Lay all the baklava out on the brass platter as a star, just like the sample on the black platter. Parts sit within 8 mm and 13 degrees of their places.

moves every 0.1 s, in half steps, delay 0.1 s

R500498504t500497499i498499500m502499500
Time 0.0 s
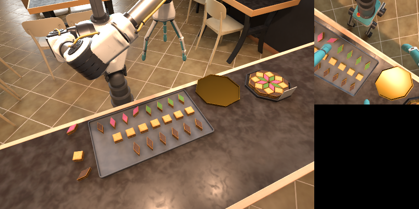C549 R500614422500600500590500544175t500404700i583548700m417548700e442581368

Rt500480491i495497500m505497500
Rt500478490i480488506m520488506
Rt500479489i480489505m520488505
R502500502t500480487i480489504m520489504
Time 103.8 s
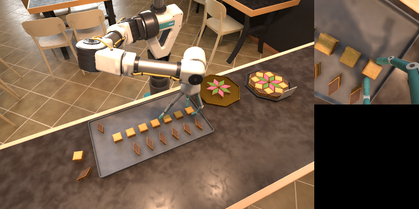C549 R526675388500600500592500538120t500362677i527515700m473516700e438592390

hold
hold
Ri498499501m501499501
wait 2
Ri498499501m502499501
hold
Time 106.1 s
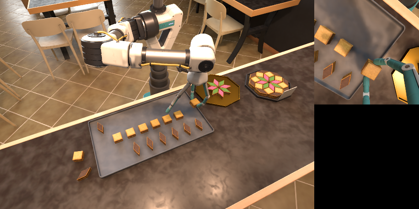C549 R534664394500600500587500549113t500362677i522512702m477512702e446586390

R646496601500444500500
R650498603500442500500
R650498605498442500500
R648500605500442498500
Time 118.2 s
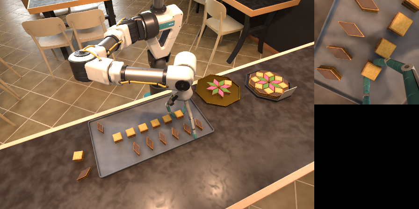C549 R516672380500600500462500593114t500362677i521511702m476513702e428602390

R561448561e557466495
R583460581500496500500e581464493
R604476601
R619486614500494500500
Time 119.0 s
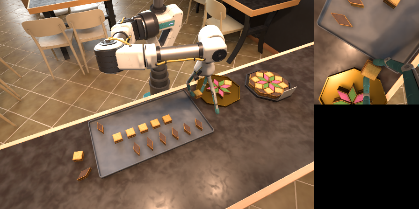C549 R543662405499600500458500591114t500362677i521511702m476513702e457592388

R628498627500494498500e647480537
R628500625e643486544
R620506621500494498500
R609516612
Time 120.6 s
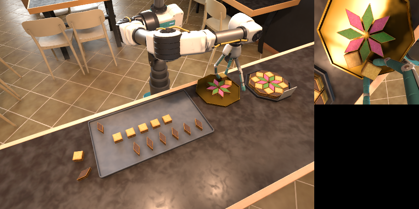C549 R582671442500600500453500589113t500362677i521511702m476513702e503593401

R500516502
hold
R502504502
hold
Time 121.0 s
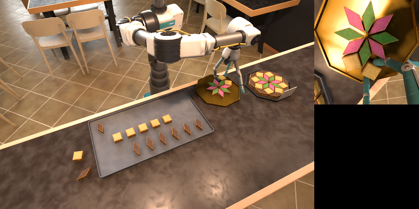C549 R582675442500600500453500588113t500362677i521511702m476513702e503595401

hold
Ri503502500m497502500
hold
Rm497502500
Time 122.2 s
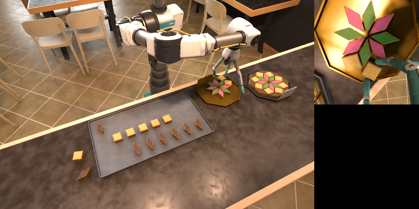C549 R582675442500600500453500588121t500362677i525515700m471517700e503595401

hold
R504494504493500509500
R505492506488500521500
R510488505483500531500
R510488503481500535500
R500490496484500527500
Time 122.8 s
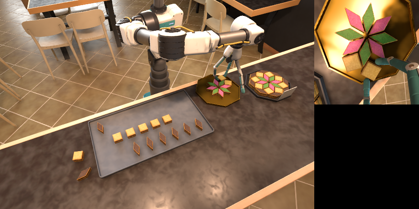C549 R582674442492600496453500588121t500362677i525515700m471517700e509593405

R491494493
R481496490
R479498490m501500500
R483498492
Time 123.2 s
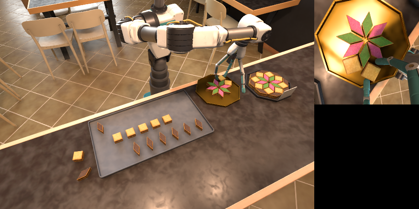C549 R581673440480598490453500588121t500362677i525515700m470517700e515591410

R488498495
hold
hold
hold
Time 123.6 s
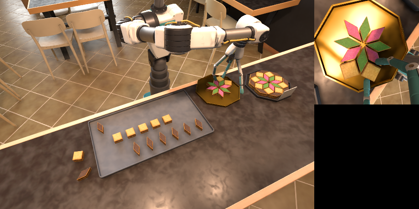C549 R578673439480597489453500588121t500362677i525515700m471517700e513591409

hold
R504474504
R502452502
R489440491500502500500
R468448475502502498500
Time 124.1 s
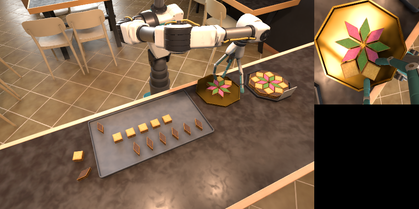C549 R579670439481598489453500588121t500362677i525515700m471517700e512590409

R440462451502502496500
R416472431504502494500
R393482411505504492500
R380490399505504492500
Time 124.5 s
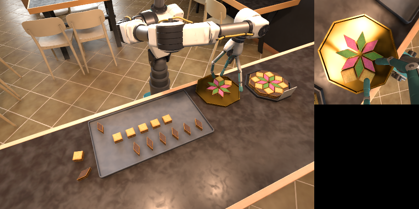C549 R571663433482598490454500589121t500362677i525515700m471517700e503586404

R373496393505506490500
R369498390505506492500e324512443
R367498390505506492500
R369498390505504492500
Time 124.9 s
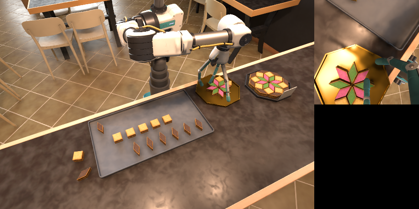C549 R552662417488599494456500590121t500362677i525515700m471517700e477587392

R371498393505504492500
R371498393505504490500
R369498392505506490500
R371500393503506490500
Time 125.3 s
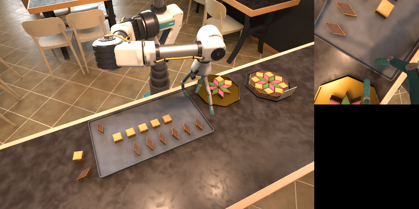C549 R532662399493600497458500591121t500362677i525515700m471517700e449591389

R376508397503504492500e360534522
R388518406503504494500
R408530424502504496500
R431534442500504496500
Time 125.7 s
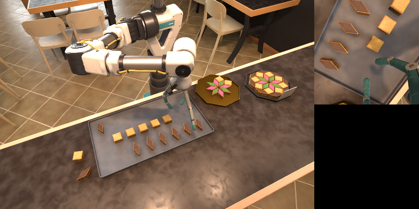C549 R512664383498600499461500592121t500362677i525515700m471517700e425597392

R457528466500502498500
R477516484
hold
hold
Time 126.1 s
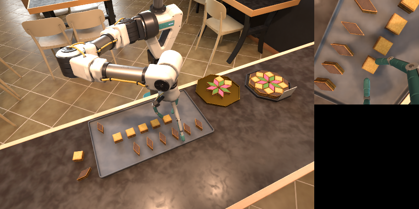C549 R503669375500600500462500593121t500362677i525515700m471517700e416601394

hold
Ri502501500m502498500
hold
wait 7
R504514502
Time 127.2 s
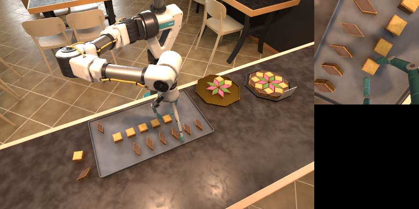C549 R502669375500600500462500593121t500362677i527516700m473515700e416601394

R506530503500498498500
R506538503
R504532502
R500518502
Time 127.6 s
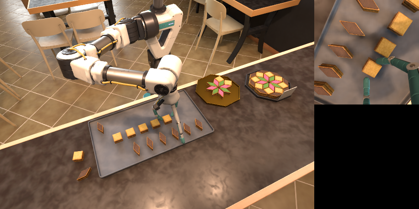C549 R503673375500600500461500592121t500362677i527516700m473515700e416603394

hold
R502502502
hold
hold
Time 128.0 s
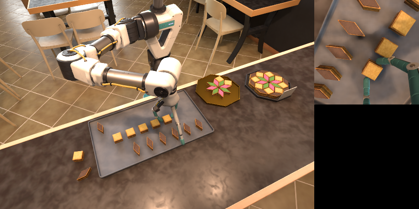C549 R503675375501600500461500592121t500362677i527516700m473515700e416604394

hold
Ri498499501m502499501
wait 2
Ri498499501m502499501
hold
Rm502499501
Ri497498500m503499500
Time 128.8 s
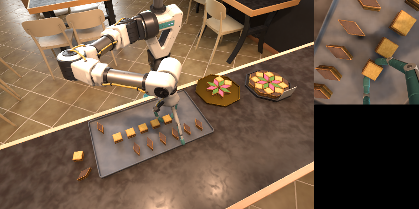C549 R503675375501600500461500592116t500362677i524514702m476514702e416604394

Rm503498500
Rm504498500
Ri497499500m504498499
Rm504499499
hold
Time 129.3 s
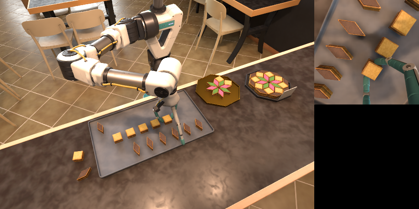C549 R503675375501600500461500592114t500362677i524513702m478512702e416604394

hold
R500474502
R503450506m503500500
R514434519500506500500
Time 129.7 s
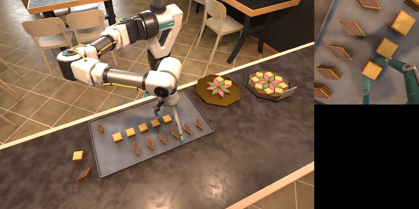C549 R503674375501600500461500592114t500362677i524513702m478512702e416604394

R529434539500510502500
R553448563500518502500e541464491
R571460584500524502500
R589476606500530500500
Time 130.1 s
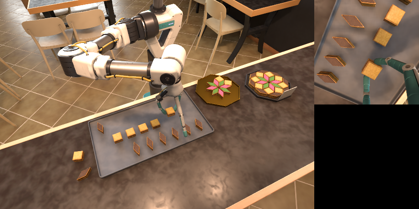C549 R508665380500600500467500594114t500362677i524513702m478512702e419600393

R600488621500534500500
R608494628500538500500
R609498632500538500500e618466486
R609498634500538500500e625462495
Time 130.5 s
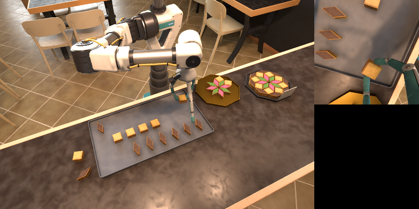C549 R524663398500600500485500599113t500362677i523513702m478512702e433594390

R609500634500538500500
R609498632500540500500
R609500632502538500500
R602506625502536498500
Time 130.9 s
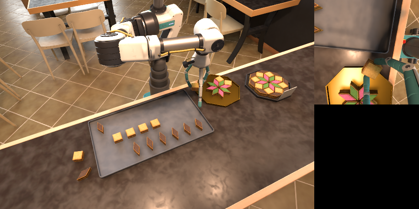C549 R541663418499600499506501600113t500362677i523513702m478512702e455587390

R593516614502534498500
R576526595500528498500
R560532573500522498500
R536526547
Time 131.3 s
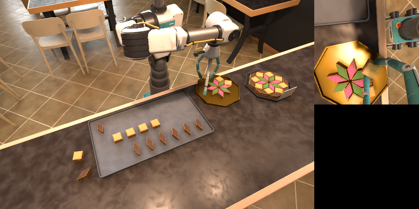C549 R556665435499600500524501597113t500362677i523513702m478512702e477584394

hold
hold
hold
R502498502
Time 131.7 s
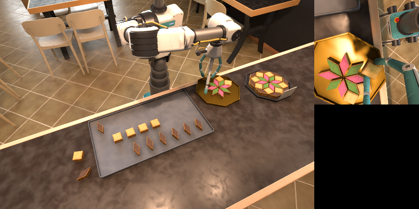C549 R559668440500600500527500596113t500362677i523513702m479512702e483585395

R502498502
R502506502
R502520502
R502530502
R502532502e506512497
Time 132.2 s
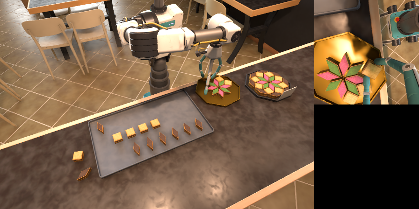C549 R559670440500600500527500596113t500362677i523513702m479512702e483585395

R502526502
R502520502
R502512504
hold
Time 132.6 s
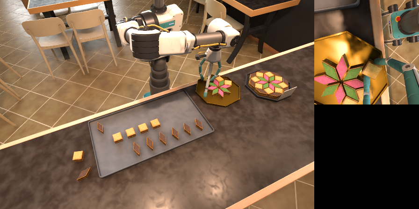C549 R559674439500600500527500596113t500362677i523513702m479512702e484587395

hold
hold
Ri503502500m497502500
hold
hold
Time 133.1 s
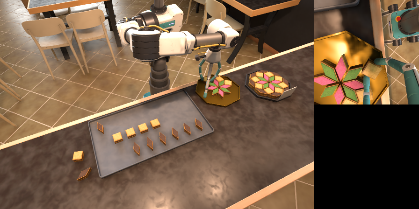C549 R559675440500600500527500596115t500362677i525514702m477513702e484587395

Ri502501499m498501499
hold
Ri501501499
Ri501501499m498501499
Ri501501499
R500498502500502500500i501501499
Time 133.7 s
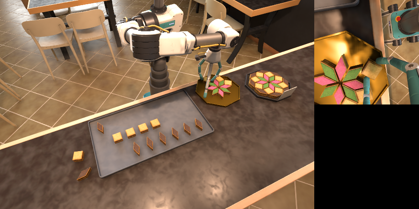C549 R559675440500600500527500596120t500362677i527515701m474515701e484587395

Rm499500499
hold
Ri501500500
hold
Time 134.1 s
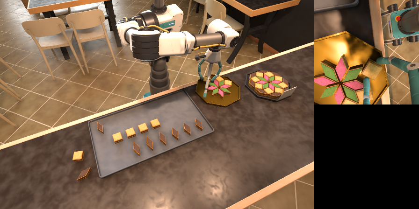C549 R559675440500600500528500596122t500362677i529516700m473515700e484587395

hold
R498496504497500490500
R496492504494500477500
R492490501489500467500
R492488501489500463500
R502490498490500471500
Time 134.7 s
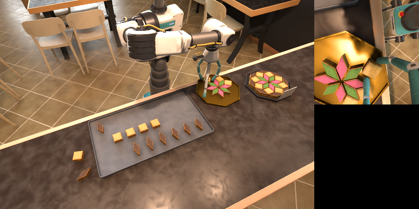C549 R559674439509600497528500596122t500362677i529516700m473515700e480586394

R512492499
R522496496
R524498498
R520500498
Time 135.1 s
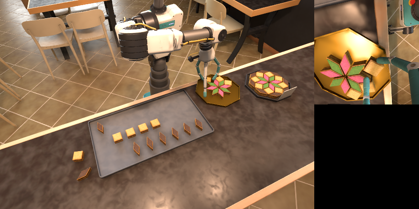C549 R561673438521597493528500596122t500362677i529516700m473515700e475584393

hold
R506498501
R504498502m500501500
hold
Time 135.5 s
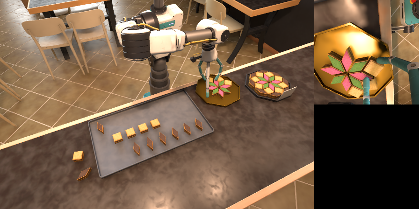C549 R563673438521597493528500596122t500362677i529516700m473515700e477585393

hold
hold
hold
R498474504
R492452501500498500500
